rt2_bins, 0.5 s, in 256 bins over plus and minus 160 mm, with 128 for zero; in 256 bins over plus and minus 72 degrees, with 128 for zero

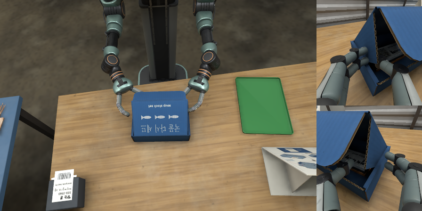R 511 -114 104, 83 47 -29, 49 -87 0, 63, tips 0 -40 145, 12 39 147, -12 40 147. L 517 112 105, 83 -48 -29, -50 -86 0, 2, tips 0 10 145, 12 -11 148, -12 -8 147. Base. Camera 904 24 922, -44 -4 -90, 1 100 -5

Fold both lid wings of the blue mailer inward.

0 87 101 135 128 128 128 129 128 128 128 128 128 128 128 127 128 128 128 128 128 128 128 255 128 128 128 128 128 128 128 128 128 128 128 128
